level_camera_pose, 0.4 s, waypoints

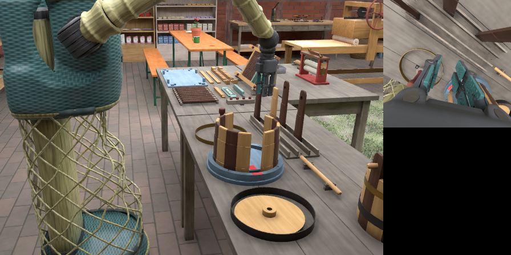R 331 437 1594, 0 100 0, 47 0 -88, 34. Base. Camera 666, 0 36 93, 100 -1 0
R583609649500600500547500412034 B500500500

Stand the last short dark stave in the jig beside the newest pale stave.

R585608673500600500589500455034
